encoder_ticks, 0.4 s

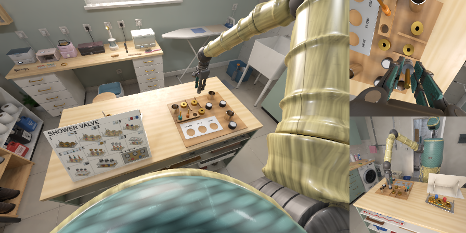R joints 127 32 16 89 -45 -48 102, 812 -403 1024, 0 -1 -100, 100 9 -1, 27. Torso joints 771. Base. Head -16 50. Camera 125 -22 1615, 61 -17 -77, -27 -96 0
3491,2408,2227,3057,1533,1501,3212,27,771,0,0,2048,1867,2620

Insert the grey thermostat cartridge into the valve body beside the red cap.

3480,2313,2270,3093,1549,1528,3287,17,772,0,0,2048,1868,2620
